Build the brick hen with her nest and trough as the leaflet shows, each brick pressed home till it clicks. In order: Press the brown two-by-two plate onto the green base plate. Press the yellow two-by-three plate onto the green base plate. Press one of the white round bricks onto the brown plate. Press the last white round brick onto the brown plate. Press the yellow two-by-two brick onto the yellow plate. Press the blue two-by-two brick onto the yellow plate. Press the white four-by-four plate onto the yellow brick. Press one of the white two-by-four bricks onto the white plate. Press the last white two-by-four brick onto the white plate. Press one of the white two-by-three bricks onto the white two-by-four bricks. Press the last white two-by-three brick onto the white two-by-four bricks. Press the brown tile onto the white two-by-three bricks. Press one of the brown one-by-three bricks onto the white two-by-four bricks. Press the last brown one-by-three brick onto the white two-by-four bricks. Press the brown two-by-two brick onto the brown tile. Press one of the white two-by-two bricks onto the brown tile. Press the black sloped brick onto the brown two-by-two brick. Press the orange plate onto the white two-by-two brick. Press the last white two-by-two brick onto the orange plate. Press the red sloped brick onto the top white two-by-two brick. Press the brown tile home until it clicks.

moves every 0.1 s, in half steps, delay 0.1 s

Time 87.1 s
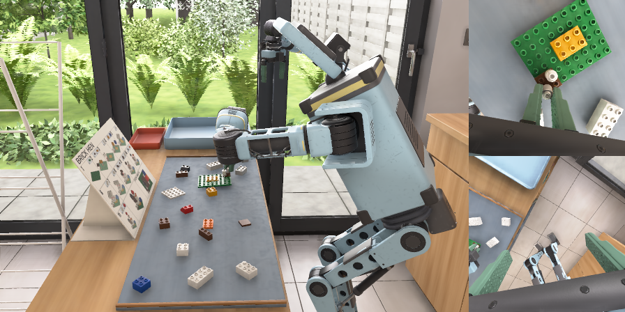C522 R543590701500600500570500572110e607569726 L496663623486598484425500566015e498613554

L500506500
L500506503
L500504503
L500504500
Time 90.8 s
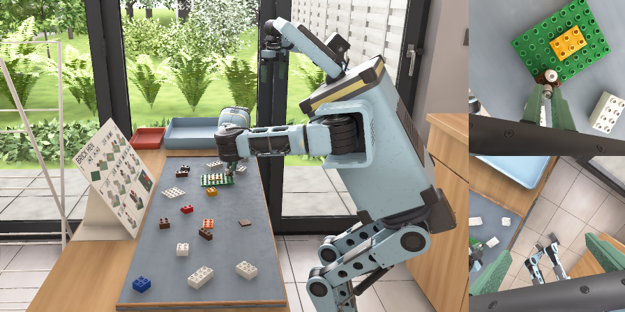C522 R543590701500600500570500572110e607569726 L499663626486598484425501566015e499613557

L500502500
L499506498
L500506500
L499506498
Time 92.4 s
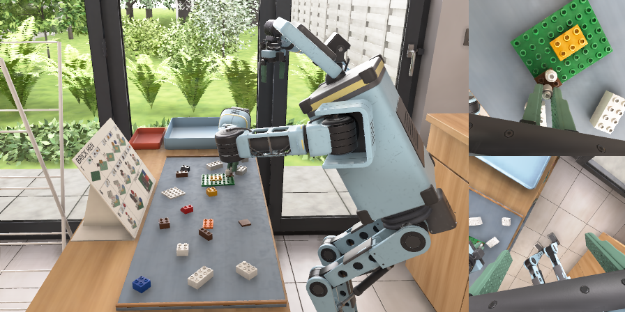C522 R543590701500600500570500572110e607569726 L499664625486598484425500566015e499613558

L503500503
L501500504
L498502501
L497506500
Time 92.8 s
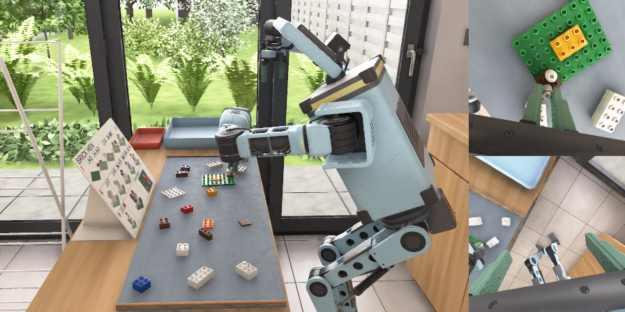C522 R543590701500600500570500572110e607569726 L499664626486598483425501566015e499614558

L499508498
L499508498
Le499496498
hold
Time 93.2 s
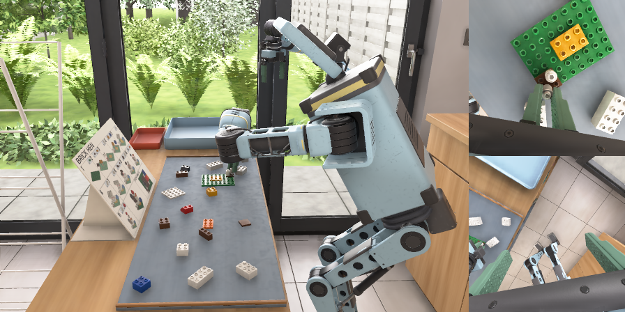C522 R543589701500600500570500572110e607569726 L499665626486598484425500566015e499614558

hold
L500498500
L500494500
L500492500
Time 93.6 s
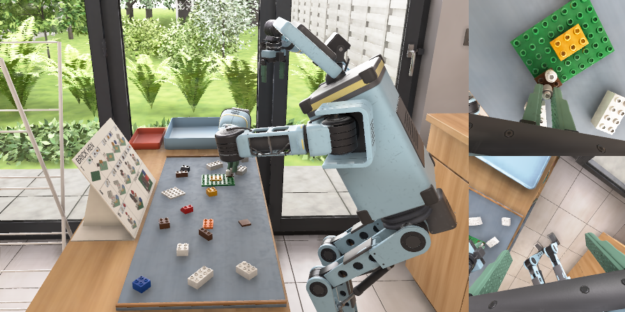C522 R543590701500600500570500572110e607569726 L499665626486598484425501566015e499613558

hold
hold
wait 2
L500502500503500497500
L500502500508500494500
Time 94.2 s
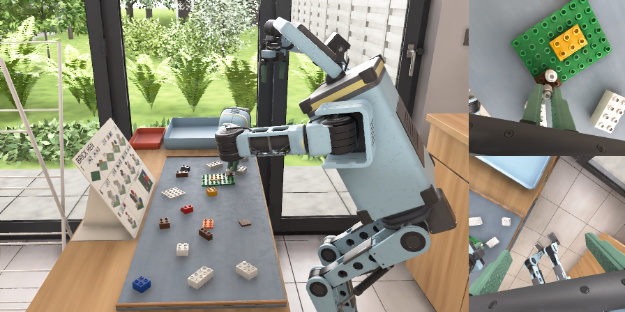C522 R543590701500600500570500572110e607569726 L499664626486598484425500566015e499613558

L500504500509500492500
L499504498508500494500
L500502500506500495500
L500502500506500495500
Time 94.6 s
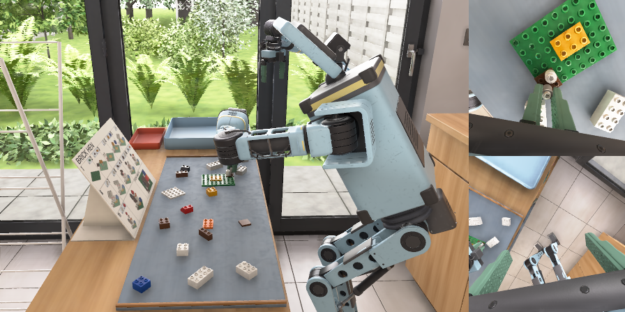C522 R543590701500600500570500572110e607569726 L499665626491599490425500566015e498614555

L500504500
L500508500
L500510500
L500512500
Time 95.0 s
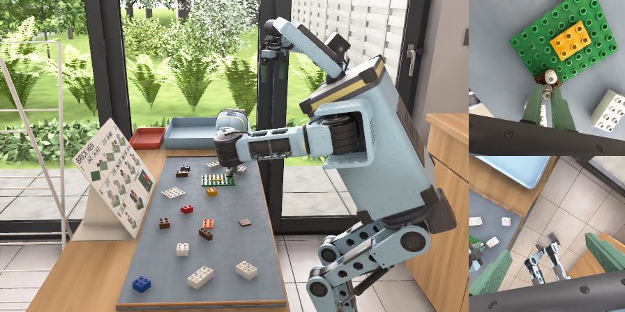C522 R543589701500600500570500572110e607569726 L499665626493599492425500566015e498615553

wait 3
L500506500
L500502500499500498510
L500500500499500498508
hold
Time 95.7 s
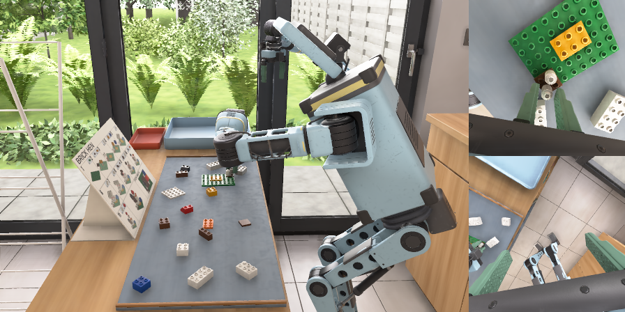C522 R543590701500600500570500572110e607569726 L499666626494599491425501566025e498615553

hold
hold
hold
L500476500
L497454497
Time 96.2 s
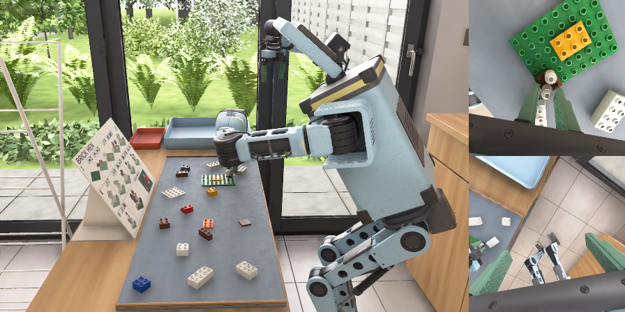C522 R543590701500600500570500572110e607569726 L499665626494599491425501566023e498615553

L488456476502506499500
L478472451503514497520e484480443
L467484429503518495500
L460492414503522495500
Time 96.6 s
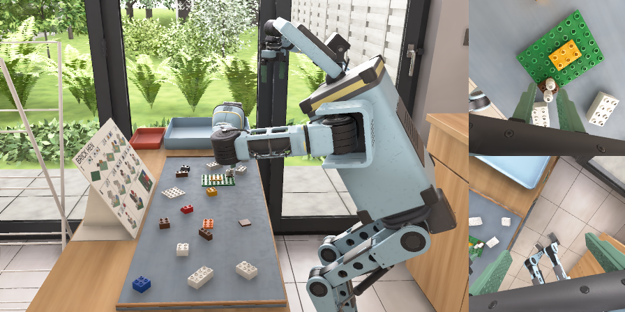C522 R543590701500600500570500572110e607569726 L495657619494600493430501571038e496611547

L458502408503524495500
L459510409505526493500
L461516408505524493500
L462518412505522496500e513498412
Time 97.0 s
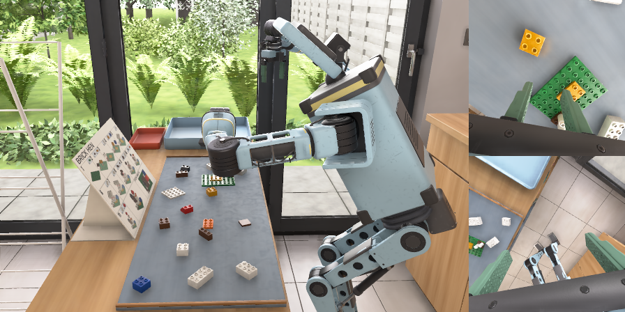C522 R543590701500600500570500572110e607569726 L486658599498600498444501583043e495612527

L470520432503518497500
L479522452502512499500
L489514478502506499500
hold
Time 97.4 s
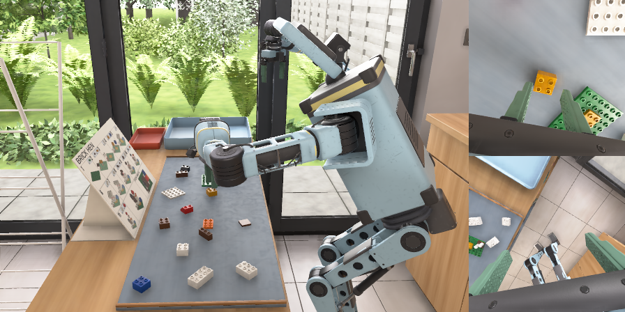C522 R543590701500600500570500572110e607569726 L480662586500600500454500589043e498612511

L500500500
hold
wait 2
L502506499500504500500
L504514499500506500500
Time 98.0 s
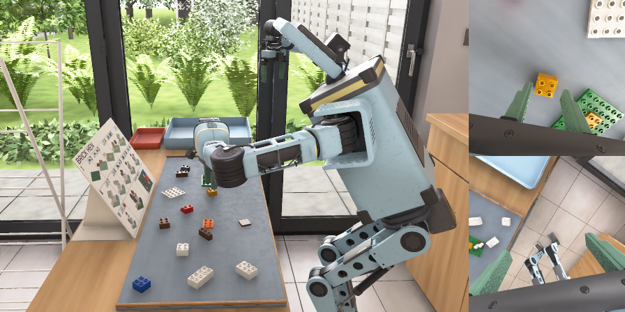C522 R543590701500600500570500572110e607569726 L480662586500600500455500589043e498612510

L504528499
L502536499
L500528500
L500512500
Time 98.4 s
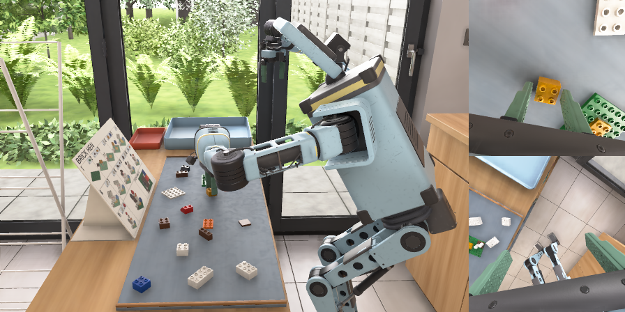C522 R543590701500600500570500572110e607569726 L481668585500600500457500590043e499615510

hold
hold
L500500500500500500479
hold
hold
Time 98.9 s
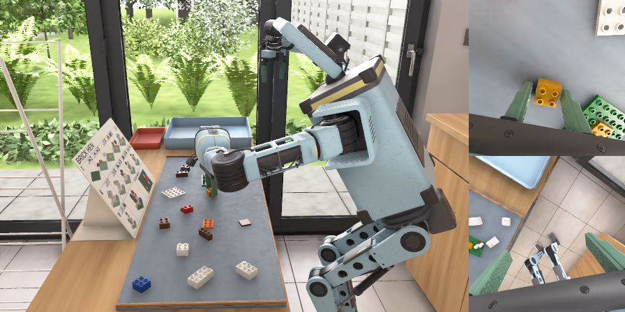C522 R543590701500600500570500572110e607569726 L481669585500600500457500590040e499616510

hold
hold
hold
L500480500
L501460504500502500500
